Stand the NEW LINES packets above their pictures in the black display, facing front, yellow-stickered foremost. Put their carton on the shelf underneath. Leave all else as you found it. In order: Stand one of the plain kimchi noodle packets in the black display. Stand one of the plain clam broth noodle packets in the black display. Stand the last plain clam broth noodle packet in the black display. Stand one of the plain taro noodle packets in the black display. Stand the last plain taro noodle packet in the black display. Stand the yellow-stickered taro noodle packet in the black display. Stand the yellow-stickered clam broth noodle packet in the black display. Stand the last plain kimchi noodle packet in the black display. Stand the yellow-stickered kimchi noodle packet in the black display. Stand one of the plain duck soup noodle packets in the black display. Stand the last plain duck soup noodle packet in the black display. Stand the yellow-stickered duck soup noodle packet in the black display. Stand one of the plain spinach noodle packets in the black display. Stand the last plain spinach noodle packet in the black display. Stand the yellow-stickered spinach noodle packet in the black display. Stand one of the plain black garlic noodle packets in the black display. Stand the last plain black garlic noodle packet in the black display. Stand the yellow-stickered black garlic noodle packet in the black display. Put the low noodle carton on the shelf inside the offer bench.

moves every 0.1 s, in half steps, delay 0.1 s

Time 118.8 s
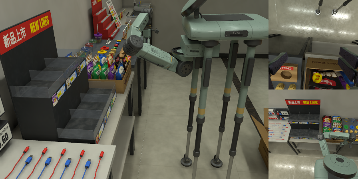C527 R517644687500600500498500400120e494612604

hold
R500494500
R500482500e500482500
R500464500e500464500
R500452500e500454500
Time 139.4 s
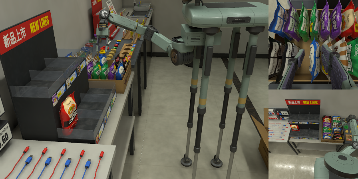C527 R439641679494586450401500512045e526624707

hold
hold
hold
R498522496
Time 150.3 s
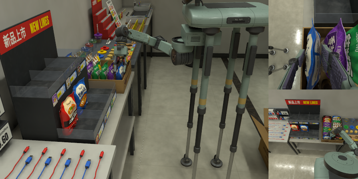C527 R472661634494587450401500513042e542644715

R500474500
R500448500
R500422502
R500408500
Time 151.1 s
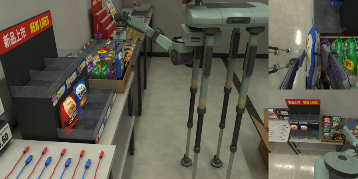C527 R472634634494587451401500513042e536628712

R478426431500500502500
R475442420
R472466412
R469488404500500502500
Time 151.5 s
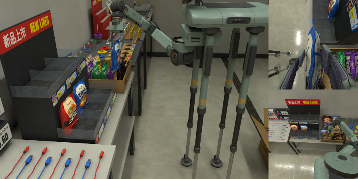C527 R467618621493587451401499512042e525614704

R470502402e451470452
R468508399
R470514402500502504500
R469520404
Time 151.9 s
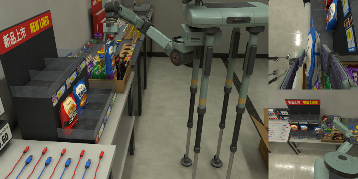C527 R461617599493587451401499512042e513606692

R469522404
R469524404498500502500
R469526404498500504500
R469528404500500504500
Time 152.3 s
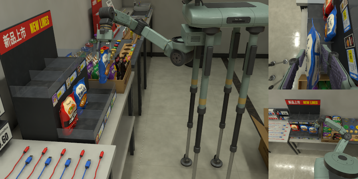C527 R454621578492587451401498513042e503604679

R469528406e449520423
R469526406e451526420
R471528410500500502500e463516423
R474524418
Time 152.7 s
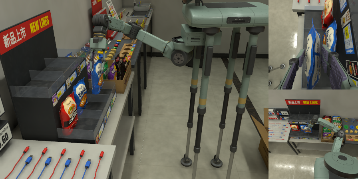C527 R447627557491587451401496512042e492606662

R480518435
R483514456
R490508479
R497502494500500502500
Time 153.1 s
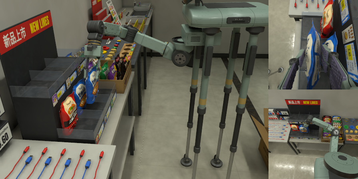C527 R442630542490587451401496512042e487607648

hold
hold
R498522502
R494542501
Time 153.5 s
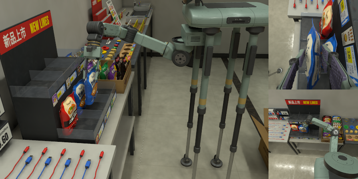C527 R442631541489587451401495512042e487607648

R490558503498498500500
R490560503
R490552503500498500500
R490536501
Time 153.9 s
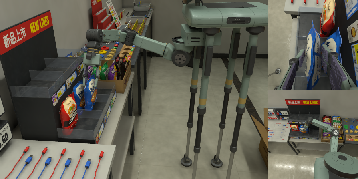C527 R440642542490586451401495511042e486613650

R492522501
R496510500500500500510
R500502500500500500504
hold
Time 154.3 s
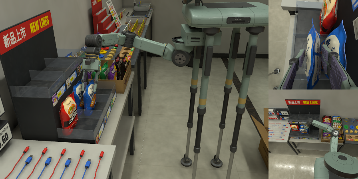C527 R438648542490586451401495511043e485616650

hold
R500496502
R502478514
R505458529
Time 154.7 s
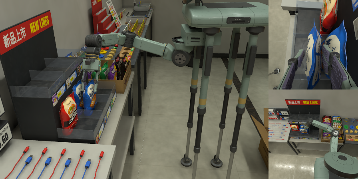C527 R439647542490587451401495511046e485616651

R508438547
R511428560
R511438576
R513458590
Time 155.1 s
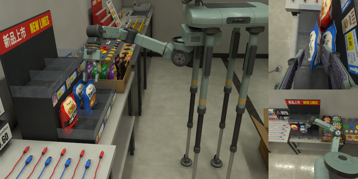C527 R440635552490586451401495511046e488610657

R512484600500498498500
R512502604500496498500
R511512608
R511514610500498496500
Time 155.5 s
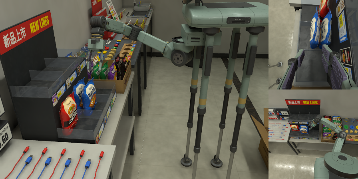C527 R443630572491586450401495510046e495611673

R511514610500496496500
R511514608
R512514604500496498500
R511514608
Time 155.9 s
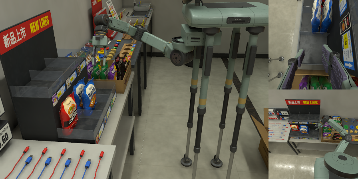C527 R446632596493586450400496508046e505617688

R511514606500498496500
R511516608502498496500
R511516606502496498500
R513516606500496498500
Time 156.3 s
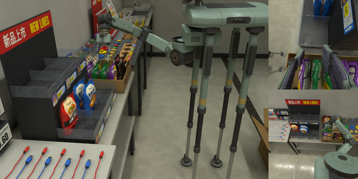C527 R449635619495586450400498506046e515623700

R514516602
R514518604502498496500
R512516600
R513516592500498498500e544502523
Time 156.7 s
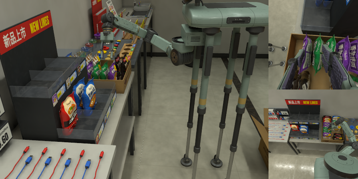C527 R452639642497586450400499504046e526629707

R511514574e540486519
R508510551502498498500e529486512
R503506525
R501502508
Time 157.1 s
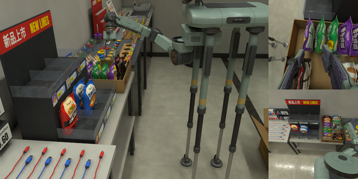C527 R454642658498586450400500503046e534628711

R500500500500500500500
hold
hold
B505504498
B515511496
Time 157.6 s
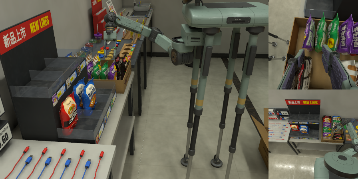C527 R455642659499586450400500503046e534628712

B526519493
B536526490
B542532488
B547535486
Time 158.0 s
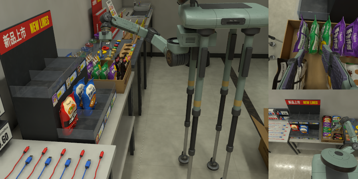C527 R445642656497586450400500505046e526628706

B549536486
R500500502 B551537486
B549536486
B542531488
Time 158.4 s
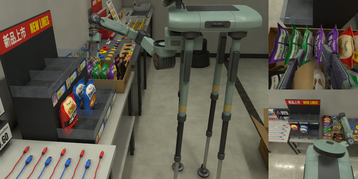C527 R425642648495586450400500509046e507628695

B536526489
B527520492
B517513495
B507505498
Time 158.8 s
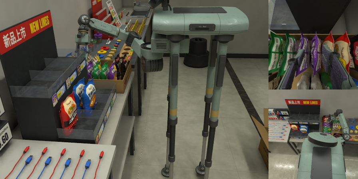C527 R409642643494587450401500512046e493628688

hold
hold
hold
hold
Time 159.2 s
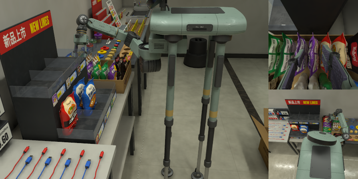C527 R407642643494586450401500513046e492628687

hold
hold
Re508490501
Re512466499
Re520452498
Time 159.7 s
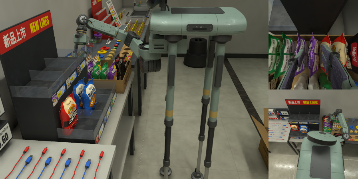C527 R407642643494586450401500513046e492627687

Re521450496
Re515462496
hold
hold
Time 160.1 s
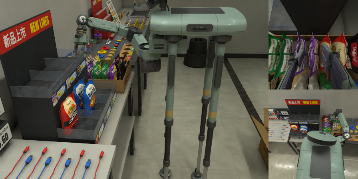C527 R407642643494587450401500512046e496618686

hold
R500522496500498500500
R501546492500496500500
R500560496
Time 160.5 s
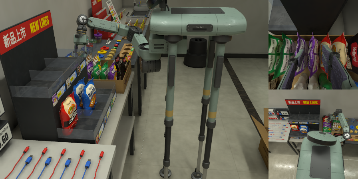C527 R407644643494587450401500512046e496618687

R500562498
R500554500
R500544500
R500528500
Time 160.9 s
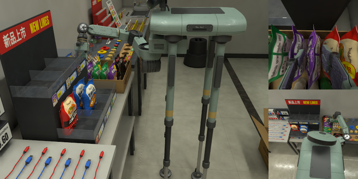C527 R407656642495586450401500511046e497625688

R500516500
hold
hold
R500500500500500500491
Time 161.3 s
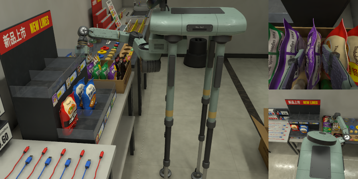C527 R407661642495586450401500511046e497628689

hold
hold
hold
hold
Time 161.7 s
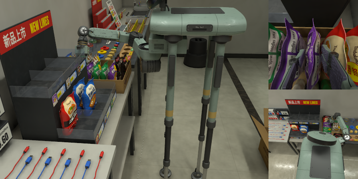C527 R407661642494586450401500511041e497628689

hold
R502496500
R504476500502500502496
R504448498502500504500
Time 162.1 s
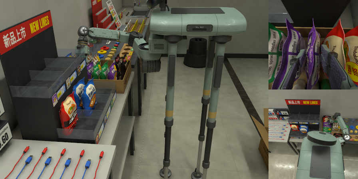C527 R407660642495587450401500511039e497627689

R508420499501500506500
R508404499499500508500
R510394499501500510500e511446491
R510394499501500510500
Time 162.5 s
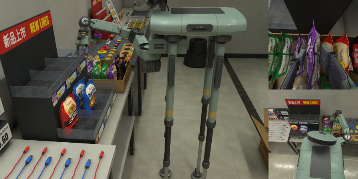C527 R409642642490586451401494511039e499620688

R508392499501500508500
R504392498499500508500
R500392498499500508500
R496392498501500508500
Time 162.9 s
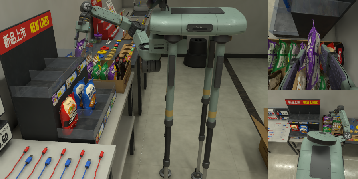C527 R410618642484586451401488511039e500609685

R485398488e472440466
R477400475e459436457
R480400463e458438451
R487402456e462442447
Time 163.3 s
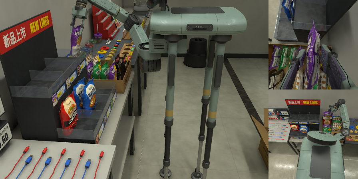C527 R407596638482586452402485511039e493597678

R491412442e458458451
R491430426e453472456
R488448412e450484460
R488462400e450488460
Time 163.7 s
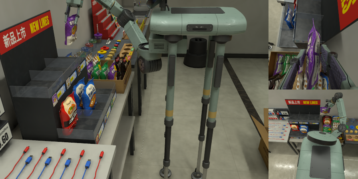C527 R405578625482586452402485511039e483587667

R487478394498500500500
R486488396
R487496394e460496463
R487500392e452504460
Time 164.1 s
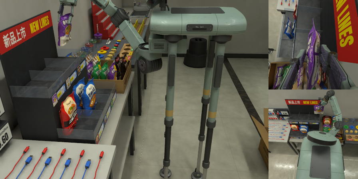C527 R402574602482586452402486511039e474583658

R486504396e455504458
R489506394e455502454
R488508396500502498500e456500448
R487508394e457500442
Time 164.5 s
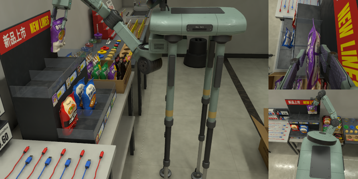C527 R399575578482586452402486511039e464584648

R486506396498500500500e459502439
R488506396e460504435
R487506394e461504427
R486506396e467502423
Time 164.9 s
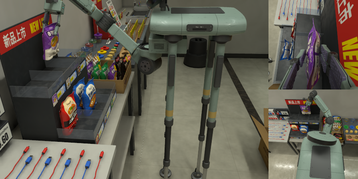C527 R396576555483586452401487511039e454584634

R487506394e472502416
R487506394500502500500e476502413
R487506394e481502407
R487506394e488504402
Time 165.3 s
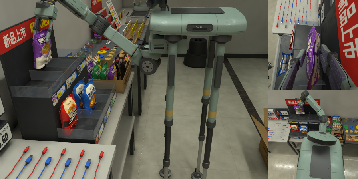C527 R393578531483586452401488512039e447584615

R488506398498500500500e496506401
R489506410e503504406
R491504428e508502418
R492502451e509502443
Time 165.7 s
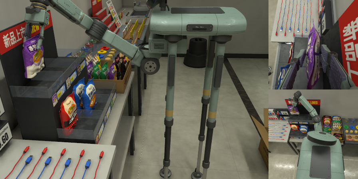C527 R390580510484586452401488512039e446585593

R495500477
hold
hold
hold
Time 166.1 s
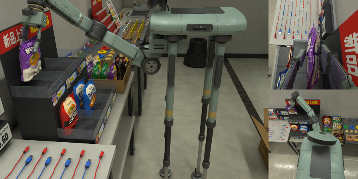C527 R389580506483586452401488512039e447585585

hold
hold
R494524501
R488550503
R481564504500498500500
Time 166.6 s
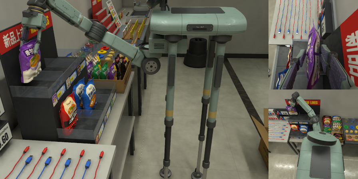C527 R388583506483586452402487512039e446587587

R477562505
R471546505
R465526504500498500500
R477512503
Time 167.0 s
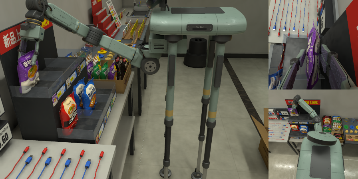C527 R381595507484586451401488510039e440594592

R494506501500500500510
R500502500500500500507
hold
hold
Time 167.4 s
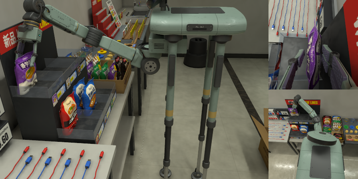C527 R381596507484586451401488510046e440595592

R500496502
R504478515
R509456525
R511434540
